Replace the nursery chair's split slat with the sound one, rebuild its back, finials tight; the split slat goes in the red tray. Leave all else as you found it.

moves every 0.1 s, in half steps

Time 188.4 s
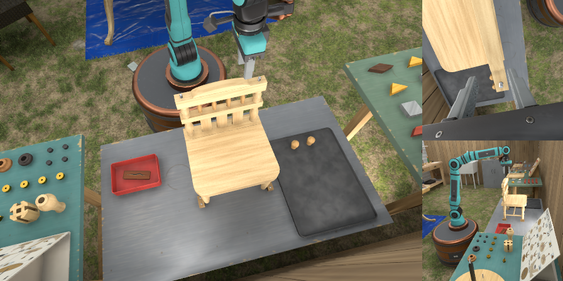C562 R522625372499600500478500598044

R637504519
R633520518
R632532515
R624550511
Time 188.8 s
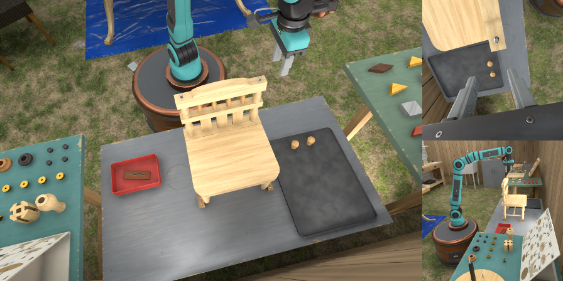C562 R545627375499600500478500598044

R619564508500500498503
R607580506
R600590502
R592598501
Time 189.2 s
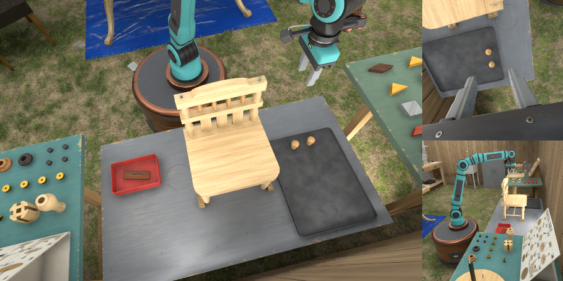C562 R565640375499600500478500598047

R590600500
R588604500
R584604499
R578608498
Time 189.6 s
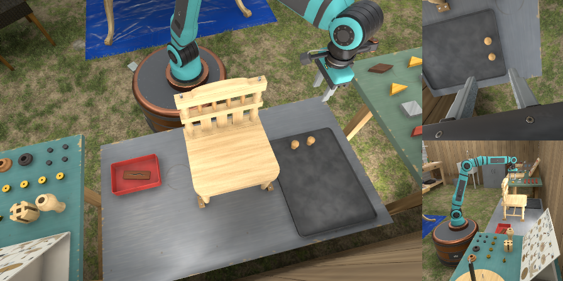C562 R580658375499600500478500598047

R570612499
R559618500
R549624502
R535628501
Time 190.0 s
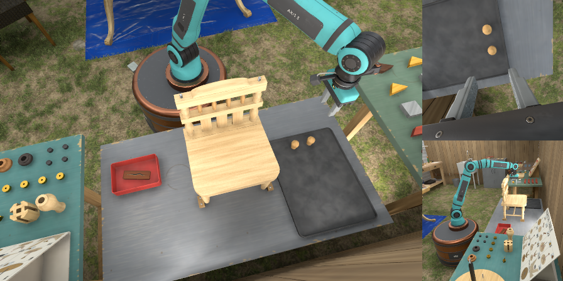C562 R592679374499600500478500598047

R522630501
R512632501
R503632503
R500630502
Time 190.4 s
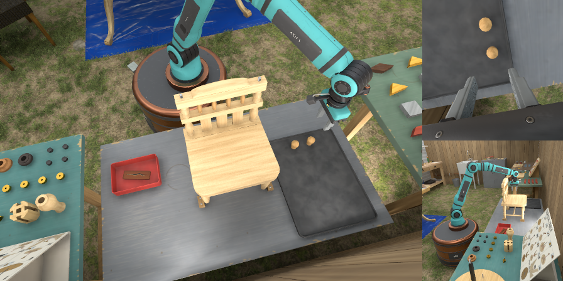C562 R595703374500600500478500598047

R497618503
R498594502
R500568502
R500536502
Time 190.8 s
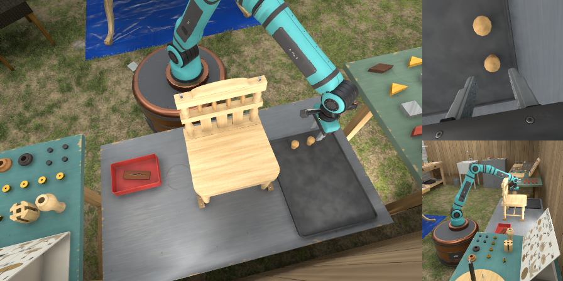C562 R595721374500600500478500598047

hold
hold
hold
R498518502
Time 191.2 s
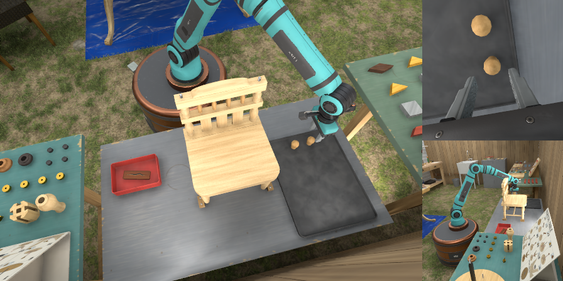C562 R595723374500600500478500598047

R498540502500500500497
R498566502
R498574502
R498564500
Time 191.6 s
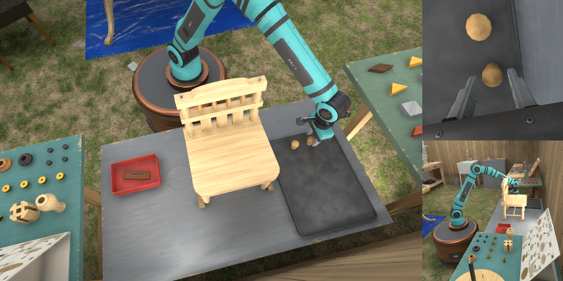C562 R594734374500600500478500598044

R498548502
R498524502
R500508502
hold
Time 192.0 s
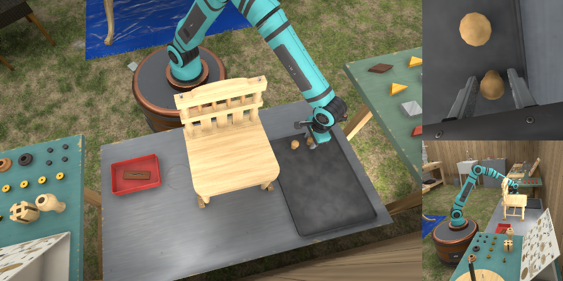C562 R594739374500600500478500598044

hold
hold
hold
hold
R500496500
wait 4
R497496503498500500497
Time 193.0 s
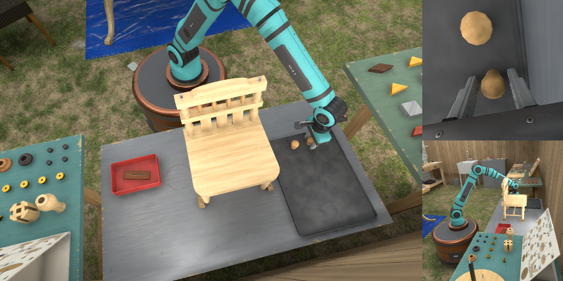C562 R595739374500600500478500598044

hold
R497496503500500500497
R500496502
R500496500500500500497
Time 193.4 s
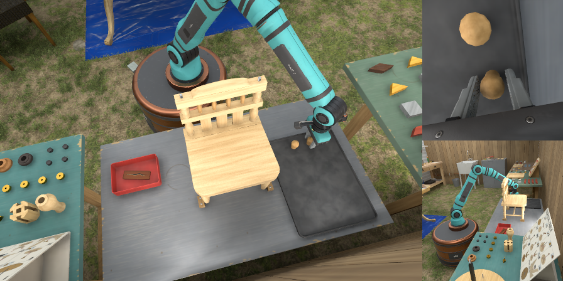C562 R594739374500600500478500598035

hold
R500496502500500500497
hold
R500498502500500500497
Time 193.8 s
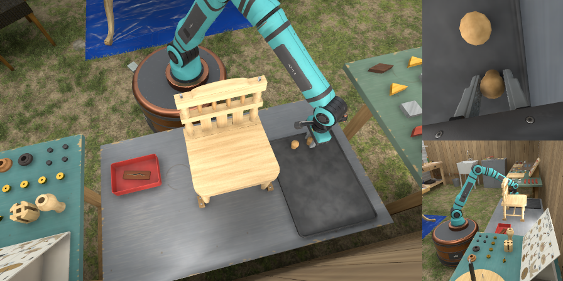C562 R594739374500600500478500598030

hold
R498496502498500500497
hold
hold
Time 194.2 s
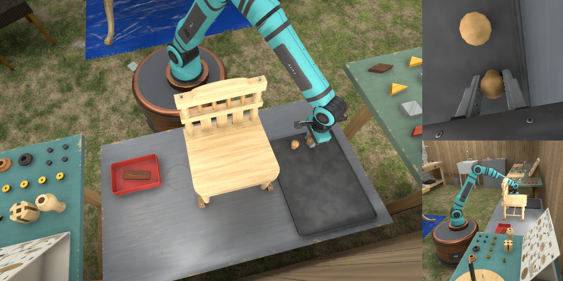C562 R594739374500600500478500598029

R500498502500500498497
hold
hold
hold
hold
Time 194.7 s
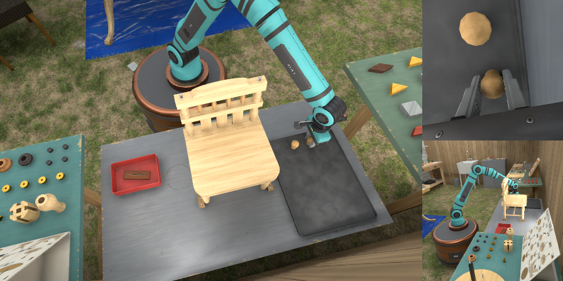C562 R594739374500600500478500598029

R500474502
R500446502
R500406502
R498380501
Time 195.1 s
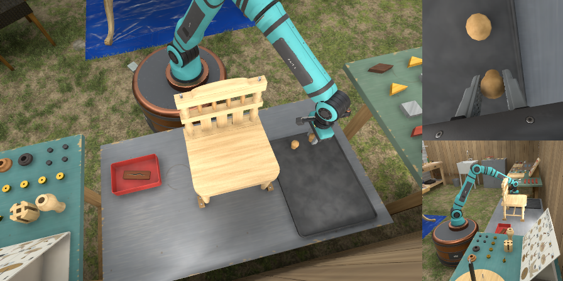C562 R595730374501600500478500598029

R498364501
R498358500
R500358500500494502500
R500356500500488502500
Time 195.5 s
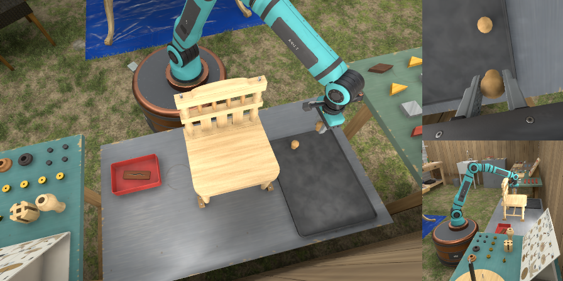C562 R594706374500600500476500597029

R500356502500480500500
R499356502500476500500
R498356501500472500500
R499358502500472500500
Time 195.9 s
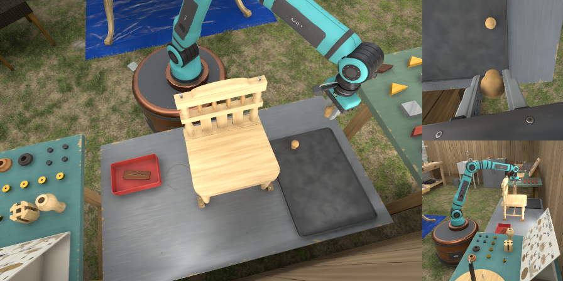C562 R595682374500600500462500593029

R499358502500472500500
R498356504500472500500
R496358503500472500500
R494358503500472500500
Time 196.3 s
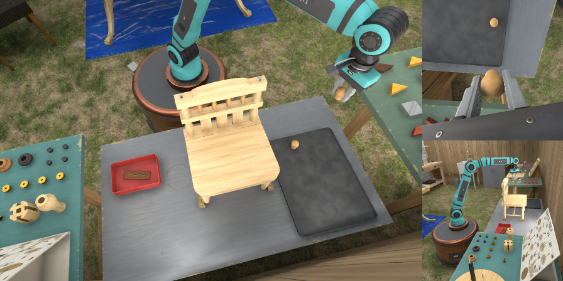C562 R594657374501600500447500585029

R478362501500470500500
R458370501499466502500
R426390502499464502500
R399412503500464500500
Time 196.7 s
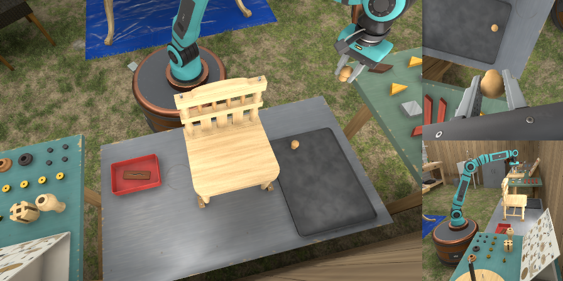C562 R587636374500600500431500573029

R377442505500468500500
R366462504500470500500
R361478505498472501500
R359482503500472500500
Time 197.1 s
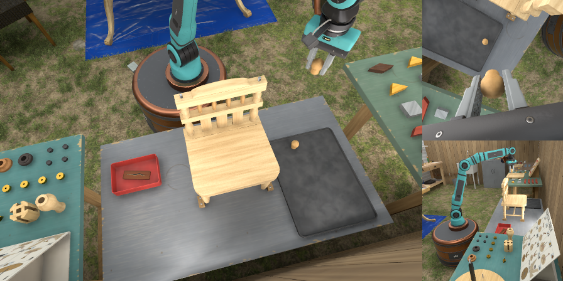C562 R564630374501600500419501559029

R358484503500472500500
R359486499501472502500
R358488497499472503500
R359490492499472503500
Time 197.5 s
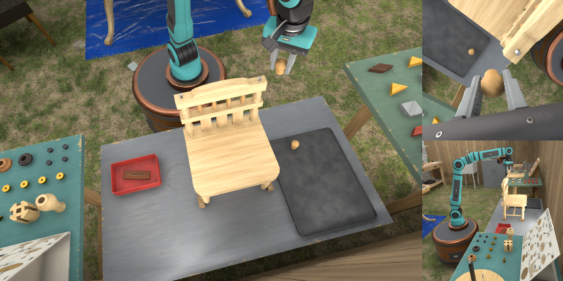C562 R540628374501600500410501544029

R359492489499472503500
R359494484498472501500
R359496480498472501500
R361498477500472500500
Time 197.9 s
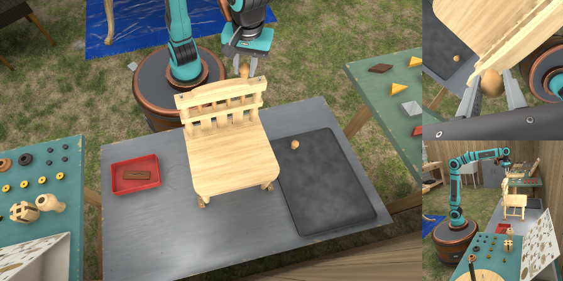C562 R516627371501600500404501528029

R361498476501472502500
R362500476500474502500
R360502475498476502500
R363504477498480502500
